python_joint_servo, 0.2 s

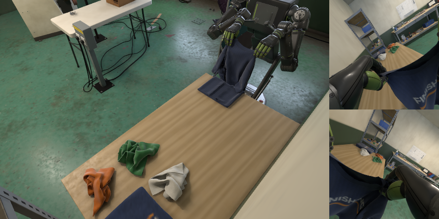R joints 50 13 -50 132 2 -109 57, 458 -19 1078, 43 14 -89, 90 -1 43, 0, tips 15 40 124, 21 51 126, 4 47 125, -12 47 122, -28 88 110. L joints 30 20 -10 142 17 -103 28, 456 175 1084, 43 -14 -89, -90 1 -44, 0, tips 17 -48 121, 21 -59 125, 4 -55 125, -13 -51 122, -27 -53 109. Torso joints 437. Base. Camera 1605 598 1849, -42 -50 -76, -73 69 -5
right.servo_j([0.872, 0.218, -0.872, 2.301, 0.030, -1.905, 0.998])
right.gripper.move(0.000)
right.move_thumb(0.015, 0.040, 0.124)
right.move_index(0.021, 0.051, 0.126)
right.move_middle(0.004, 0.047, 0.125)
right.move_ring(-0.012, 0.047, 0.122)
right.move_little(-0.028, 0.088, 0.110)
left.servo_j([0.528, 0.342, -0.172, 2.480, 0.300, -1.790, 0.491])
left.gripper.move(0.000)
left.move_thumb(0.017, -0.048, 0.121)
left.move_index(0.021, -0.059, 0.125)
left.move_middle(0.004, -0.055, 0.125)
left.move_ring(-0.013, -0.051, 0.122)
left.move_little(-0.027, -0.053, 0.109)
torso.move(0.437)
base.move(0.000, 0.000, 0.000)

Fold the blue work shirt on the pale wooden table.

right.servo_j([0.871, 0.219, -0.871, 2.301, 0.032, -1.904, 0.998])
right.move_thumb(0.019, 0.073, 0.107)
right.move_index(0.019, 0.030, 0.116)
right.move_middle(0.005, 0.037, 0.120)
right.move_little(-0.027, 0.089, 0.110)
left.move_thumb(0.019, -0.069, 0.109)
left.move_index(0.020, -0.041, 0.118)
left.move_middle(0.005, -0.045, 0.120)
